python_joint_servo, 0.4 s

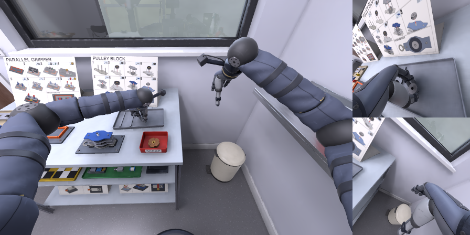R joints 87 29 -63 92 -124 95 -126, 619 -112 203, 0 0 -100, 100 0 0, 96, tips 15 -12 123, 21 106 124, 4 106 125, -13 107 122, -28 104 102. L joints 88 38 -96 90 52 -89 101, 631 247 25, 0 0 -100, -69 -72 0, 23, tips 16 -26 124, 24 -64 125, 6 -64 125, -10 -40 63, -21 -39 57. Torso joints 632. Base. Camera 134 9 491, 74 8 -66, 11 -99 0
right.servo_j([1.520, 0.500, -1.106, 1.612, -2.168, 1.663, -2.202])
right.gripper.move(0.096)
right.move_thumb(0.015, -0.012, 0.123)
right.move_index(0.021, 0.106, 0.124)
right.move_middle(0.004, 0.106, 0.125)
right.move_ring(-0.013, 0.107, 0.122)
right.move_little(-0.028, 0.104, 0.102)
left.servo_j([1.531, 0.662, -1.671, 1.564, 0.903, -1.552, 1.758])
left.gripper.move(0.023)
left.move_thumb(0.016, -0.026, 0.124)
left.move_index(0.024, -0.064, 0.125)
left.move_middle(0.006, -0.064, 0.125)
left.move_ring(-0.010, -0.040, 0.063)
left.move_little(-0.021, -0.039, 0.057)
torso.move(0.632)
base.move(0.000, 0.000, 0.000)

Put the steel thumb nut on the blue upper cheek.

right.servo_j([1.521, 0.499, -1.106, 1.611, -2.167, 1.664, -2.203])
left.servo_j([1.586, 0.667, -1.669, 1.573, 0.946, -1.582, 1.737])
left.gripper.move(0.008)
left.move_thumb(0.016, -0.041, 0.120)
left.move_index(0.023, -0.056, 0.123)
left.move_middle(0.006, -0.056, 0.122)
left.move_ring(-0.010, -0.040, 0.059)
left.move_little(-0.020, -0.040, 0.054)
torso.move(0.631)
